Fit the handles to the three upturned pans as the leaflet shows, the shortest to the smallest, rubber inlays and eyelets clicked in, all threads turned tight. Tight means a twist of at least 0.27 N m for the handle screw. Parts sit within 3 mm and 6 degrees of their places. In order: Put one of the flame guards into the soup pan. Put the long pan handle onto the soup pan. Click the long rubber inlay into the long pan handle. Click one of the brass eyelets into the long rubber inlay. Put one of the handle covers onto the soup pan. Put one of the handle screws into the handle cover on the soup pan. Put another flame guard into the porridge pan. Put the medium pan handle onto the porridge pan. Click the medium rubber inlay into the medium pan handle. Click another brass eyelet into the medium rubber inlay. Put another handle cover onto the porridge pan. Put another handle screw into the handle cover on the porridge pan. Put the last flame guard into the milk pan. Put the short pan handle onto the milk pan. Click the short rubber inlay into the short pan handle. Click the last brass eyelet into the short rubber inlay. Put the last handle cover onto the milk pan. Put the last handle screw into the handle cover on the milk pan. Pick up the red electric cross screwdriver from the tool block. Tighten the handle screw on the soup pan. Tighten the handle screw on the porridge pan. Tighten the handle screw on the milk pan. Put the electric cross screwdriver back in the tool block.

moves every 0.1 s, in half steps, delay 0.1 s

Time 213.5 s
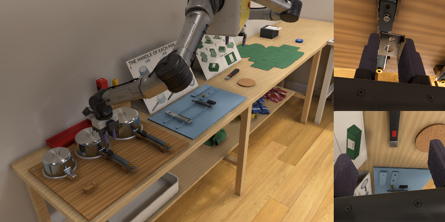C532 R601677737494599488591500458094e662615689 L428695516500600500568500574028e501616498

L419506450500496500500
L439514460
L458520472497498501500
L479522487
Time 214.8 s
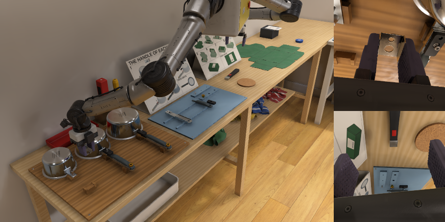C532 R599677735494599488591500458094e658615684 L412701504500600500566500575028e486624504

B515543500
L502500501501500498500 B513535500
B508520500
hold
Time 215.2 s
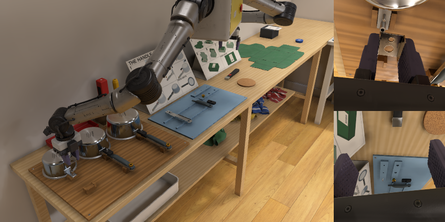C532 R587678721494599487591500458094e649615673 L400700490500600499566500575028e476624494

hold
hold
L496498499
hold
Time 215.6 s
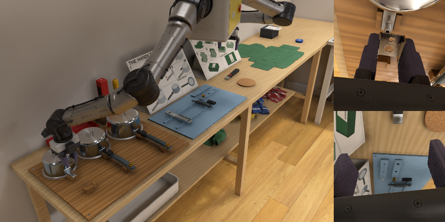C532 R587677721494599488591500458094e648615672 L400700490501600500566500575028e475624493

hold
hold
hold
L500502500
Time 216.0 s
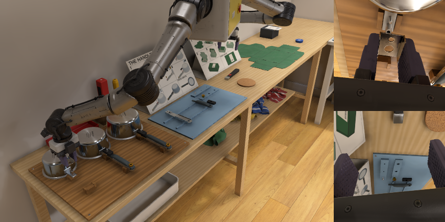C532 R587677721494599488591500458094e648615672 L399700490501600500566500575028e475624493

L501514498
L503528497500498500500
L503536499
L500536500
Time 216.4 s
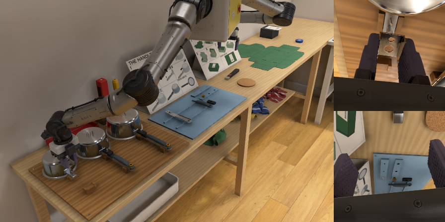C532 R587677721494599488591500458094e648615672 L400704490501600500565500576028e474627495

L498528499
L500518500
hold
hold
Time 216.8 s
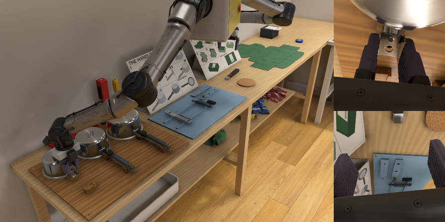C532 R587677721494599488591500458094e648615672 L400709490501600500565500576028e473629498

hold
L500502500
hold
L499504502
L499504502
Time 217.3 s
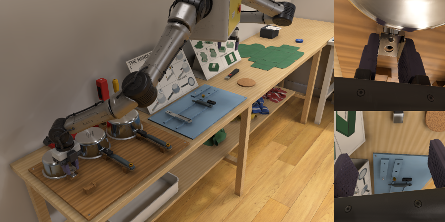C532 R587677721494599488591500458094e648615672 L400709490501600500565500576028e473629498

L500504500
L500504500
L500508500
L502512501
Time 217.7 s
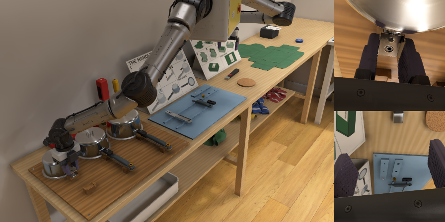C532 R587677721494599488591500458094e648615672 L399710490501600500565500576028e473629499

L502500501
hold
hold
hold
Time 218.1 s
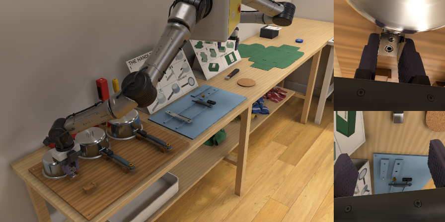C532 R587677721494599488591500458094e648615672 L400710490501600500565500576028e473629499

hold
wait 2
L502498501
hold
hold
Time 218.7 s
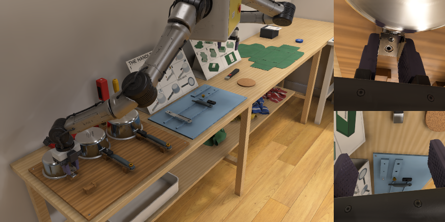C532 R587677721494599488591500458094e648615672 L400710490501600500565500576028e473629498

hold
L500502500
hold
L500504500
L500506500
